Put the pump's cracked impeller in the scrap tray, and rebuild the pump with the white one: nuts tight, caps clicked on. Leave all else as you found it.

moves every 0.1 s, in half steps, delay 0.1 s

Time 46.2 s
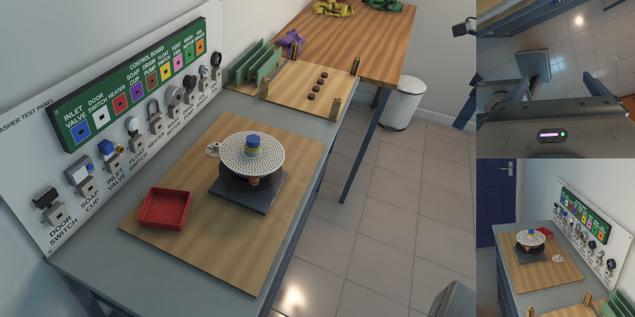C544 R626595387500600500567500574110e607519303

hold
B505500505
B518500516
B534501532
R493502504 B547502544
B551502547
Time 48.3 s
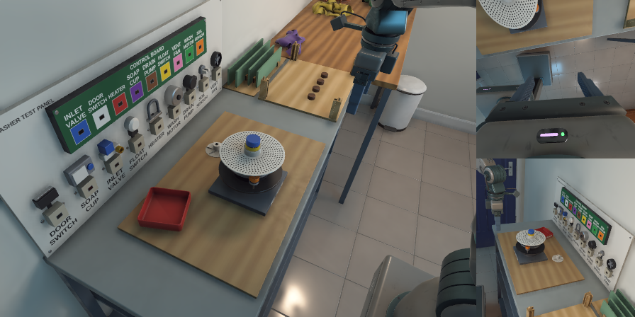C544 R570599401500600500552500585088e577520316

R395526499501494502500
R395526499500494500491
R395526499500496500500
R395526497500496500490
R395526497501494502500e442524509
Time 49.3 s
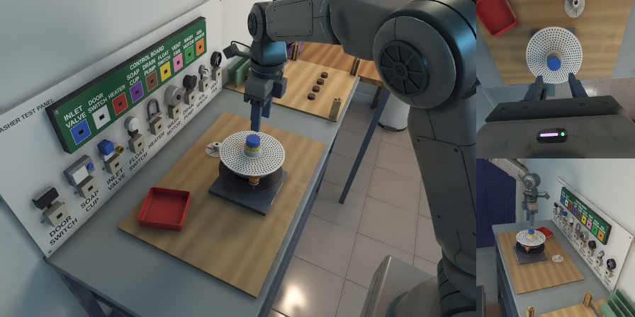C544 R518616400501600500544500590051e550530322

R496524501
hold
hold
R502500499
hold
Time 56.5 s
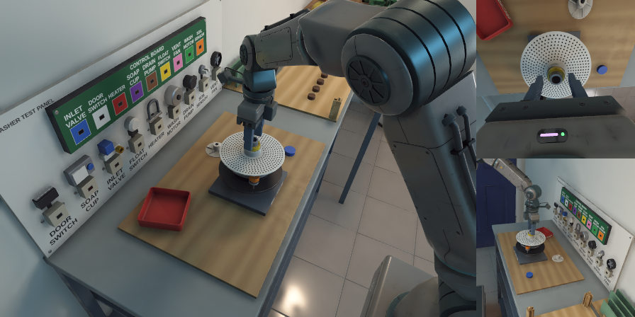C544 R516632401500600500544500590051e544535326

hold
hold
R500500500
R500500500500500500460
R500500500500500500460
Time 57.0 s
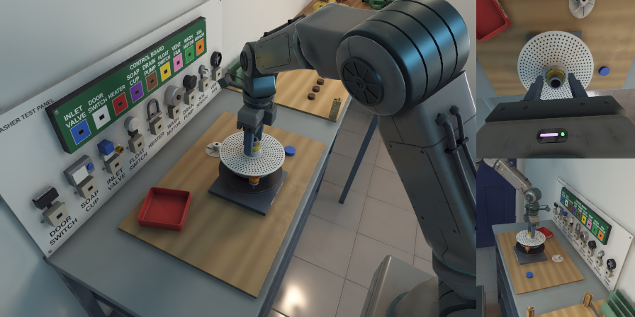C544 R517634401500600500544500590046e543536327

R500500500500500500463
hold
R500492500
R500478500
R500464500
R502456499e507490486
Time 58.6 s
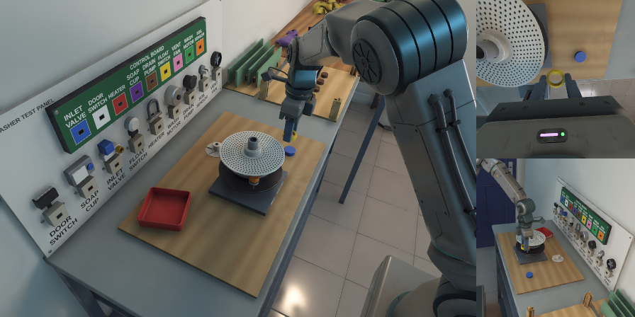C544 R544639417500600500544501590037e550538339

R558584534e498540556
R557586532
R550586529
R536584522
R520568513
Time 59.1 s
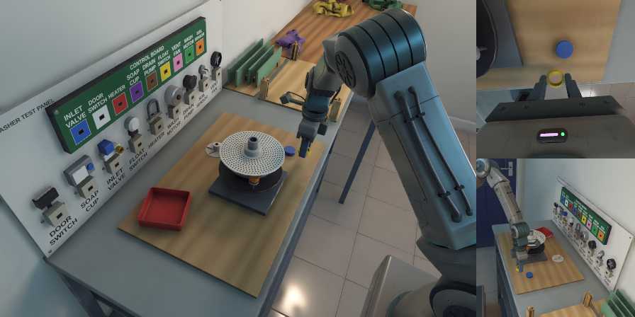C544 R559661426500600499545501590037e551548354

R508544505
R503522501
hold
hold
R499502498500500500516
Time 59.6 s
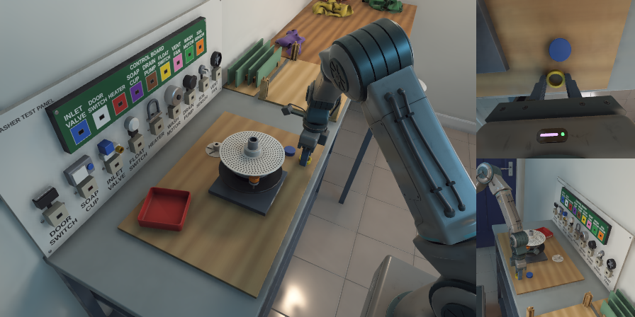C544 R561669427500600500544500590037e552554360

hold
hold
hold
R500496500
R500482500
R499462498
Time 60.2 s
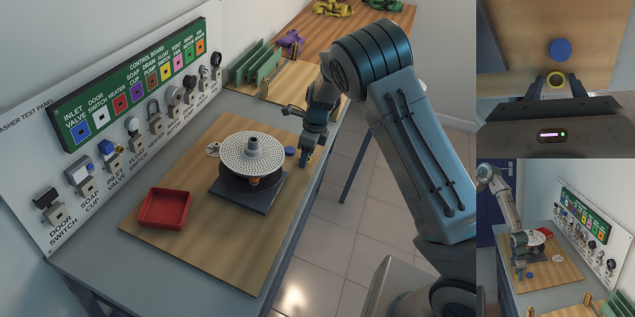C544 R561670427500600500544500590053e552554360

R488440493
R475426488500500500503e491464456
R461418477
R453414471
R449414469
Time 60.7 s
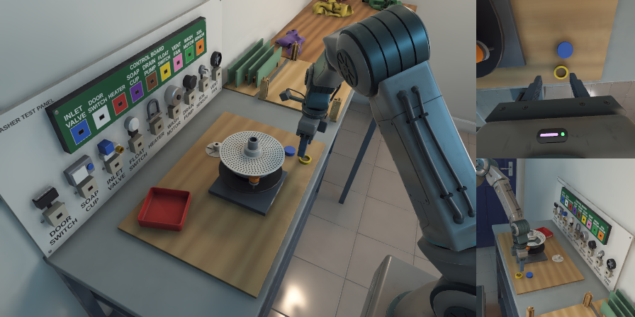C544 R556654424500600500544500590056e551546351

R443418468
R437426465
R431434459500500500503
R426444455e487482447
R419454452
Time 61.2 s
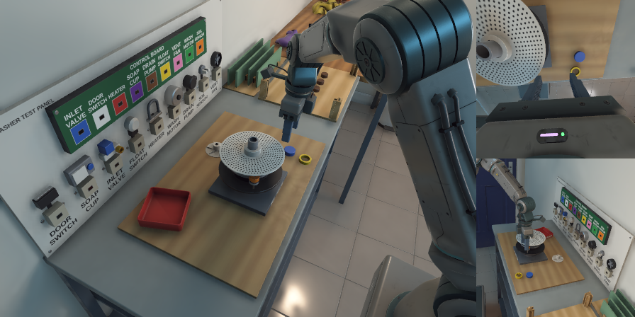C544 R540633415500600500544500590057e550536336

R413462451
R417470454
R434490462
R454512473
R475538488
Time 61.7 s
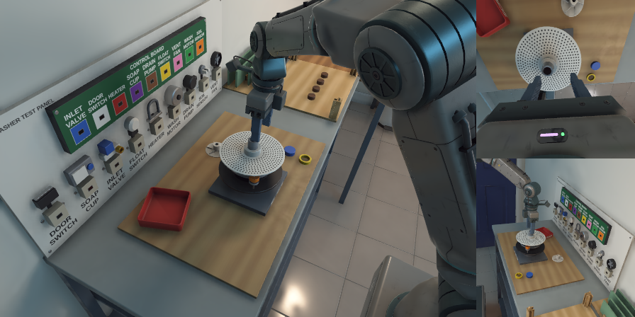C544 R520625403500600500545500590059e546534325

R492554495
R500556500
R500546500
R501526502
hold
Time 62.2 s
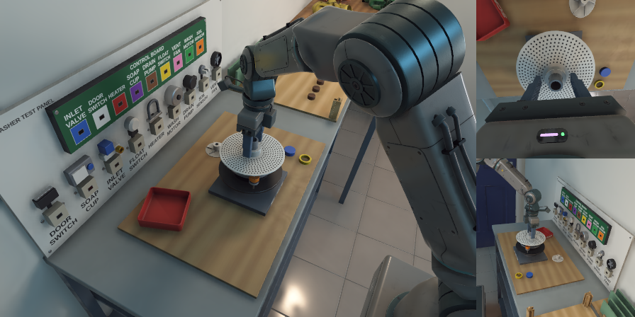C544 R516636401500600500545500590059e542537327

hold
hold
R499500498500500500497
hold
hold
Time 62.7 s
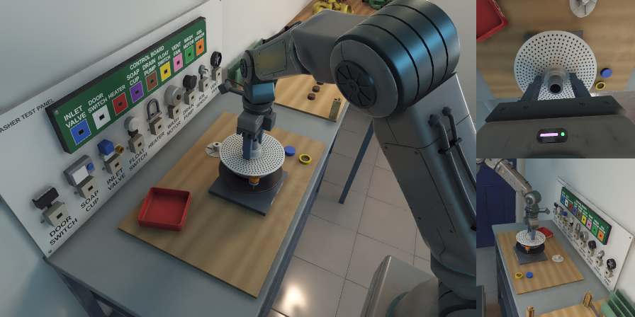C544 R516637401500600500545500590056e542537328

R500500500500500500460
R500500500500500500460
R500500500500500500490
R500500500500500500490
R500498500500500500490
R500484500
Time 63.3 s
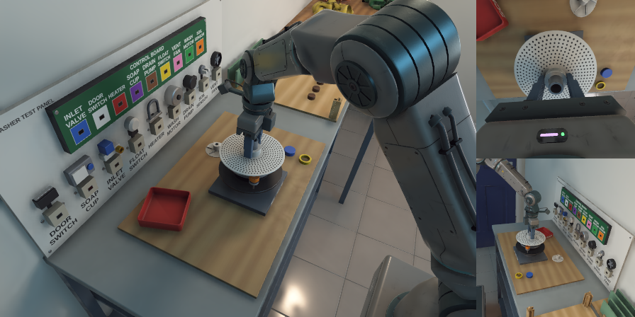C544 R516637401500600500545500590043e542537327

R500470500
R500458500e507490488
R501454502e507490488
R501452502
R502454503
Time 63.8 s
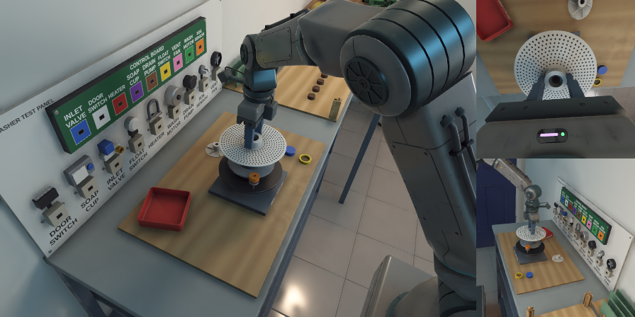C544 R516628402500600500545500590043e544535325

R503462519
R503474541
R507492569
R508504590
R509516599
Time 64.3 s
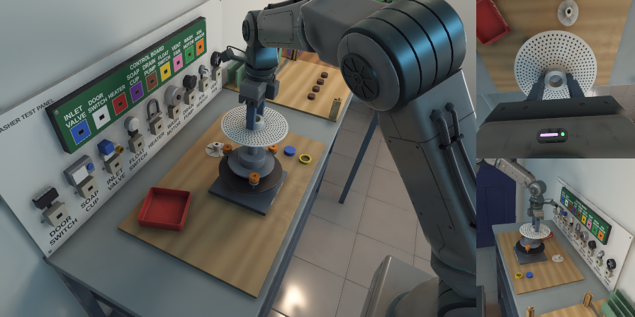C544 R518622412500600500545500590043e544537330

R509524599
R509534594
R508544590
R509556583e495574573
R508566574
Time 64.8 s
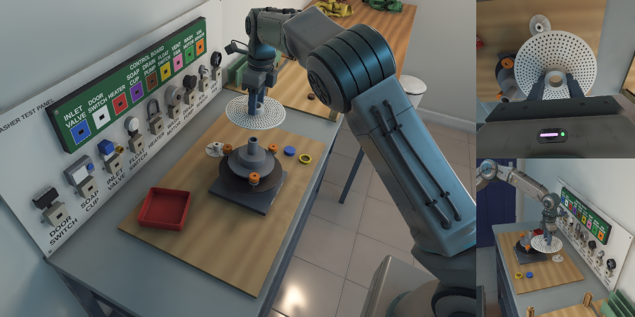C544 R520630437500600500545500589043e542553351

R505580559
R503588546
R503594534
R503596527
R503590519
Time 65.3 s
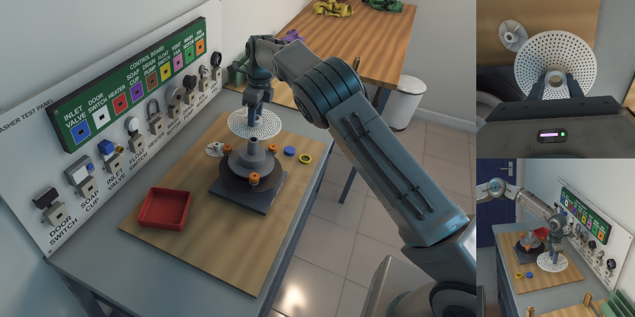C544 R521653450500600500545500590043e542572366

R502580513
R500556507
R499532503
R500512500
hold
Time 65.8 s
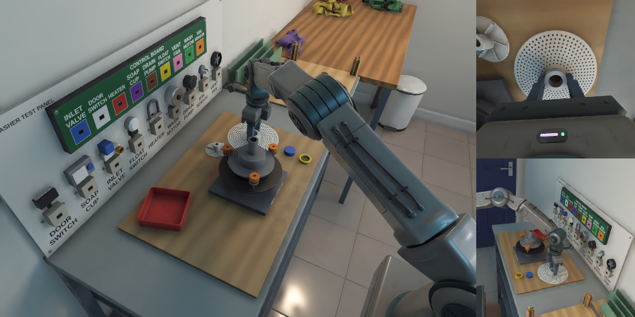C544 R521668453500600500545500590043e541582371

hold
R500502500500500500516
hold
hold
hold
R502496499
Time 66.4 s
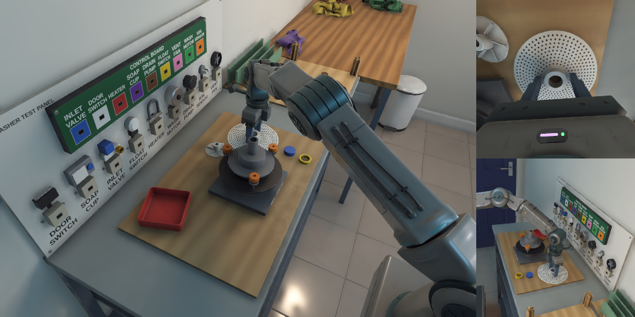C544 R522669453500600500545500590059e541583371

R500478500
R501456497500508500496e493482490
R502444484500548500500
R508442468500590500496
R512444452500610500500
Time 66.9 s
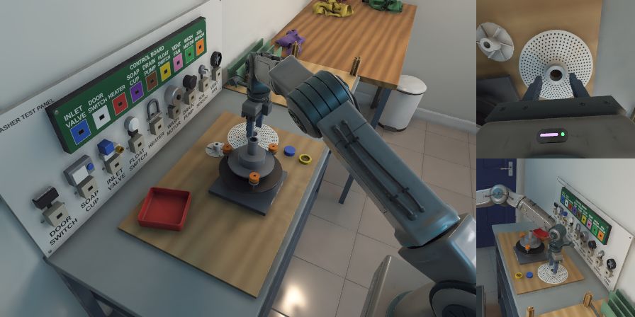C544 R522661452500600500557500582055e540579369

R516446440498614501497
R516448432498616501500e470442431
R516448432497616499496e470450429
R516448432499616498500e472456428
R517450431499616498496e475458428
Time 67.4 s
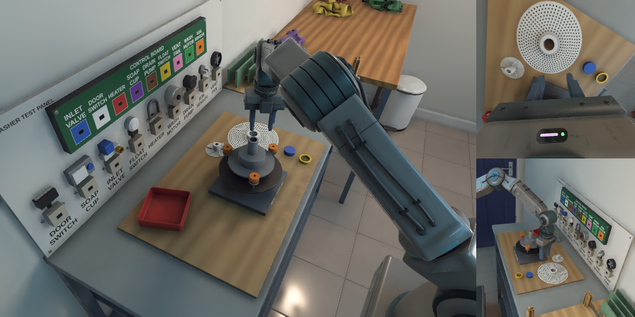C544 R525647436500600500600500494044e533563352

R517450431498616501500e476464427
R516450432498614501496e477470429
R516454437499614498500
R514460441499616498500
R511478455500616500500
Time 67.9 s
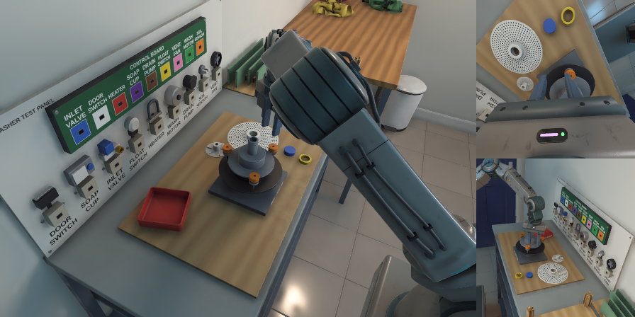C544 R530634419500600500544500410036e527553333

R507502467498616501500e467524467
R504536483497616499500e458548487
R501560494497616499500e455562501
R501564502500614500500e458564506
R500556500500606500500e467556505
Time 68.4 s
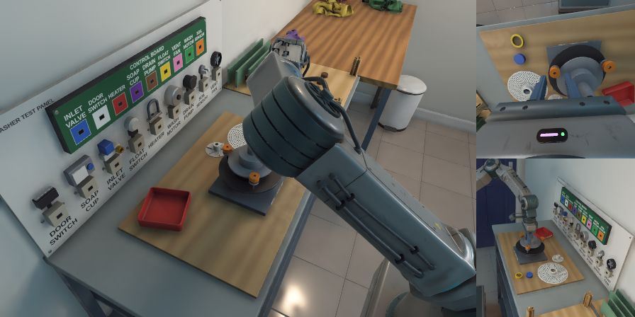C544 R531637411500600500443500418036e518561326

R499534498500568500500e481536503
R500512500500526500500
hold
R500500500500500500500
hold
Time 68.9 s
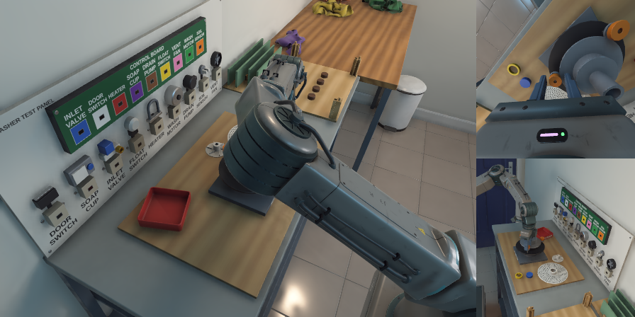C544 R531645411500600500410500457036e514569327

R502500499500500500497
hold
R502500499500500500467
R500500500
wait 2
R500500500500492500500
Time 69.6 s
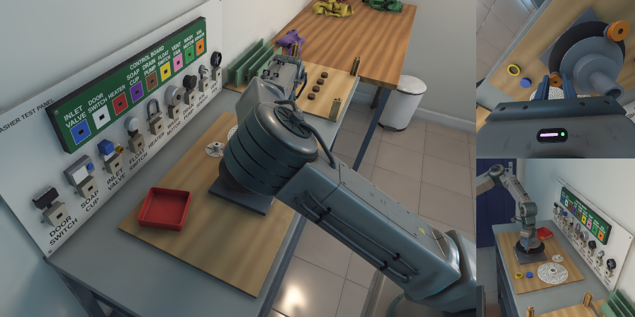C544 R532645411500600500410500457024e514569326

R500500500500452500500
R500500500500408500500
R500500500500386500500e522466505
R500500500500382500500
R500500500500380500500
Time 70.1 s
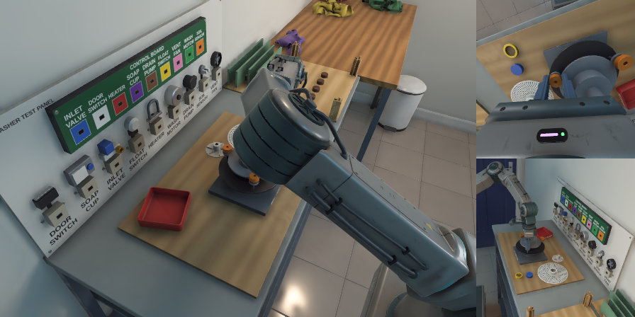C544 R532645411500600500445500416024e517563327

R499500498500380500500e528464506
R499498498500382500500
R499498498500382500500
R499498498500380500500e534466509
R499498498500380500500
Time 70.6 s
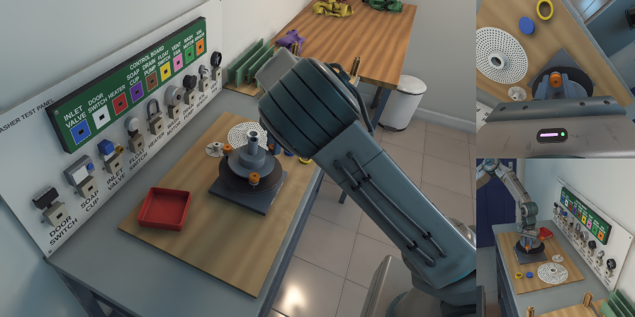C544 R532645411500600500548500412024e525554330

R501498497500382500500
R501498497500382500500e536470512
R501498497500382500500
R501498497500382500500
R501498497500382500500e538476514
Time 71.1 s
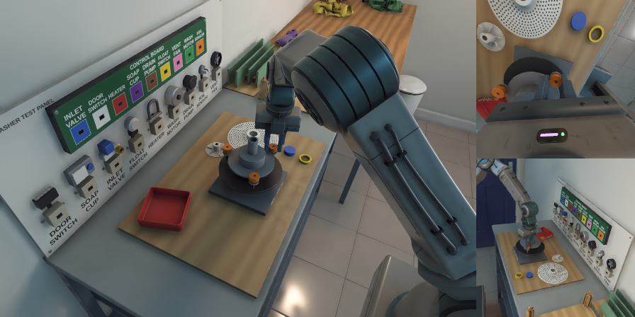C544 R532645412500600500600500502024e534546333

R502498496500380500500
R502498496500380500500
R502498496500382500500
R503498498500382500500e532484513
R503498498502382499500
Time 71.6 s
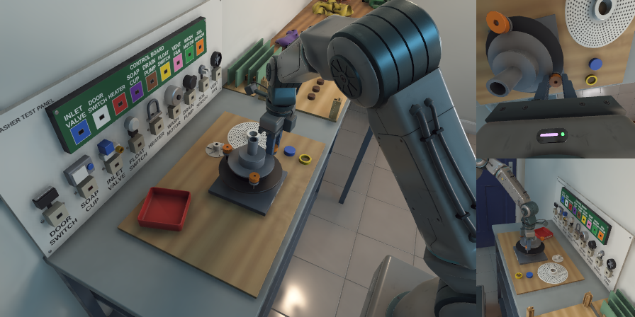C544 R531645411500600500545500589024e545540337

R503498498502382499500
R503498498502382499500
R504498499502382499500
R503496501502382499500
R503496501500382500500e529492512
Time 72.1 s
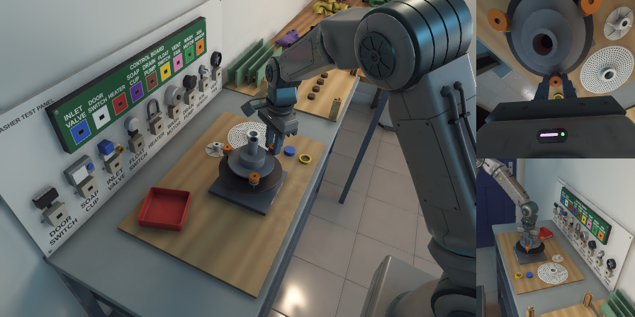C544 R531645411500600500443500582024e553537341

R503496501500390500500
R503496501500430500500
R501496502500472500500
hold
hold
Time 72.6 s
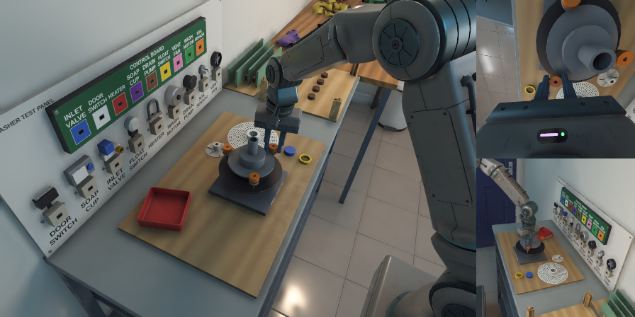C544 R531645411500600500402500521024e559536344

R500500500500500500500
hold
hold
hold
R500500500500500500510
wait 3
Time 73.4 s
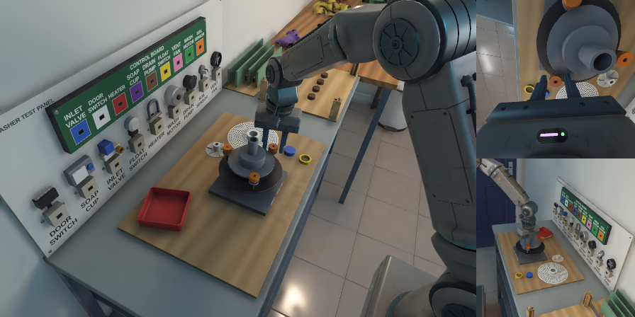C544 R531645411500600500402500520034e559536344

R500500500500504500500
R503498501500542500500
R503498501500590500500
R500498500500616500500
R500500500500622500500
R500500500500624500500e462510482
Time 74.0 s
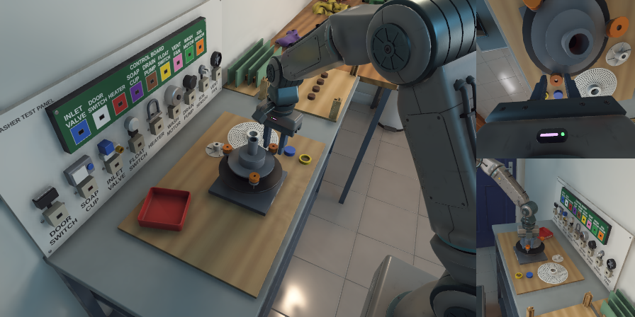C544 R532645411500600500426500568034e556537342

R502500499500624500500
R499500498500622500500
R500500500500622500500
R501502502498624501500e459518484
R500500500498624501500
